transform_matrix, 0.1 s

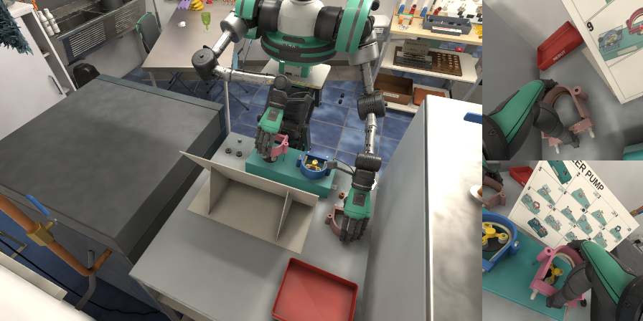R 414 56 129, 0 -1 -100, 100 0 0, 96, tips 15 -13 122, 21 109 121, 4 103 125, -12 103 122, -28 102 103. L 563 377 19, 1 0 -100, -99 -12 -1, 96, tips 14 14 122, 21 -112 120, 4 -106 126, -12 -105 121, -28 -101 104. Base. Camera 1126 275 834, -61 -30 -73, -42 91 -2
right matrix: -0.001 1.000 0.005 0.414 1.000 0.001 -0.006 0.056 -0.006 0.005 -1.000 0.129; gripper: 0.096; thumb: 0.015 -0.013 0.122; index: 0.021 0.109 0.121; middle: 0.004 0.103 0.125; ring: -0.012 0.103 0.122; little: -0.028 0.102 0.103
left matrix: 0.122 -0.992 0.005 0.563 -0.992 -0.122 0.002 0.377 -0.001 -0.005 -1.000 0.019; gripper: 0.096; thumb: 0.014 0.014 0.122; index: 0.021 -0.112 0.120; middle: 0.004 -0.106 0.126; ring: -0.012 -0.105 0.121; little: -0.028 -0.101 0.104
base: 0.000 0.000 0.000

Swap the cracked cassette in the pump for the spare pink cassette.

right matrix: 0.000 1.000 0.005 0.414 1.000 0.000 -0.006 0.055 -0.006 0.005 -1.000 0.124; gripper: 0.089; thumb: 0.013 -0.002 0.124; index: 0.020 0.104 0.123; middle: 0.004 0.093 0.126; little: -0.029 0.102 0.104
left matrix: 0.123 -0.992 0.007 0.563 -0.992 -0.123 0.001 0.377 -0.001 -0.007 -1.000 0.018; gripper: 0.093; thumb: 0.014 -0.002 0.126; index: 0.021 -0.104 0.123; middle: 0.004 -0.098 0.126; little: -0.028 -0.103 0.103
